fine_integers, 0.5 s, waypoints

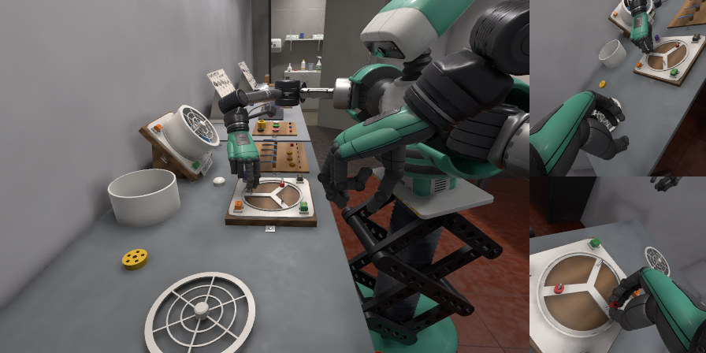R 496 17 911, 0 0 -100, -18 98 0, 5, tips 14 37 124, 23 57 126, 6 58 125, -10 43 56, -22 42 51. L 365 357 1048, 0 -1 -100, -82 58 0, 24, tips 15 -27 124, 24 -67 125, 6 -66 125, -10 -41 66, -21 -39 60. Camera 523 656 1237, -9 -90 -43, -99 11 -1
49612,1654,91109,2832,-31239,11,514,1445,3694,12401,2348,5662,12559,574,5754,12471,-979,4333,5559,-2206,4197,5081,36519,35693,104843,14383,-27854,84,2411,1476,-2739,12427,2420,-6672,12538,618,-6628,12530,-994,-4068,6552,-2127,-3910,5997

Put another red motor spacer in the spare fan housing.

49729,1712,89060,2825,-31245,13,0,1542,4674,12109,2256,4941,12253,574,5354,12271,-988,4356,5543,-2173,4198,5081,36554,35702,104827,14381,-27850,83,2433,1495,-2682,12426,2417,-6677,12536,615,-6667,12529,-998,-4073,6556,-2130,-3937,5971
